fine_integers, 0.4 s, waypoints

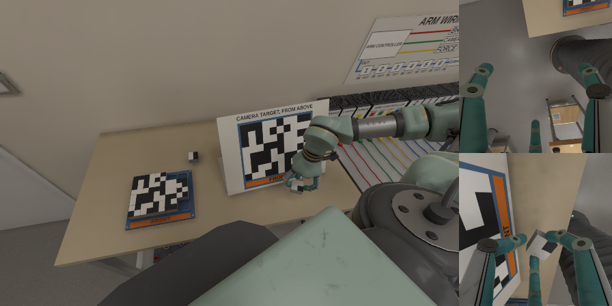R 264 -424 94, 0 0 -100, -70 72 0, 39, tips 0 -25 145, 26 12 146, -26 12 146. L 354 383 408, 0 0 -100, 0 -100 0, 142, tips 0 82 147, 71 -41 147, -71 -41 147. Base. Head -31 50. Camera 89 -41 670, 55 -33 -77, -52 -86 0
26391,-42405,9440,11813,-29060,-8,3884,0,-2470,14514,2617,1219,14624,-2585,1245,14617,35429,38251,40766,31414,2,-38,14210,0,8201,14657,7109,-4106,14653,-7110,-4103,14653,0,0,0,-5417,8741

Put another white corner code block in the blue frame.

32539,-27378,10452,6088,-30761,-8,2398,0,-2502,14490,1879,1152,14463,-1919,1118,14449,35414,38302,40755,31404,0,-20,14210,0,8201,14657,7109,-4106,14653,-7110,-4103,14653,-6,-1,-2,-5423,8741
